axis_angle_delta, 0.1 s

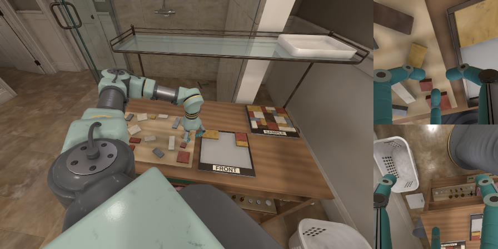R 366 -264 235, 0 0 -100, 0 100 0, 142, tips 0 -82 147, 71 41 147, -71 41 147. L 410 386 52, 0 0 -100, 78 -63 0, 39, tips 0 27 132, 24 -14 133, -24 -14 133. Base. Head 47 46. Camera 80 60 622, 47 51 -72, 73 -68 0

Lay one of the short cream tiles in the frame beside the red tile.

right position: 0.0 0.0 0.0
left position: -5.5 5.9 0.1; rotation: 0.10 0.14 0.99 3.0; gripper: 3.9; thumb: 0.0 -0.1 0.0; index: 0.0 0.1 0.0; middle: 0.0 0.0 0.0
base: 0.0 0.0 0.0
